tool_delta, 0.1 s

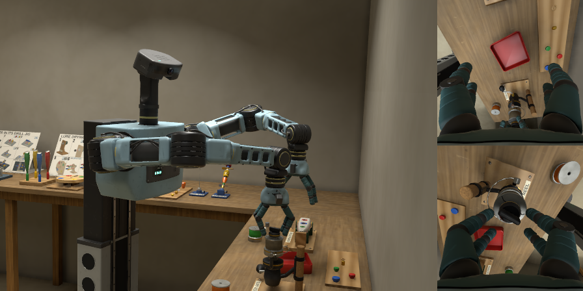R 178 423 1444, 1 100 0, -100 1 -5, 47, tips 18 -32 131, 19 32 131, -19 32 131, -19 -32 131. L 274 370 1660, 0 100 0, 89 0 -46, 112, tips 19 66 131, 19 -66 131, -19 -66 131, -19 66 131. Base. Camera 614, 0 12 99, 100 -3 0

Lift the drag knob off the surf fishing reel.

R500502500500500500501t500499500i500501500m500500500r500500500 L500500500 B500500500
